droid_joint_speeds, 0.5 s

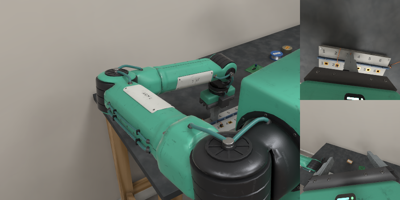R joints 31 69 29 134 -98 95 14, 441 -420 1337, 87 17 -47, 29 -93 21, 110. L joints 81 -2 -101 90 -104 79 87, 476 -154 884, 7 -1 -100, -13 -99 0, 0. Torso joints 675. Camera -109 493 1601, 67 -44 -59, -58 -81 -6

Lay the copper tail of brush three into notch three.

[0.00, 0.00, 0.00, 0.00, 0.00, 0.00, 0.00, 0.00, 0.00, 0.00, 0.00, 0.00, 0.00, 0.00, 0.00, 0.86, 0.000]
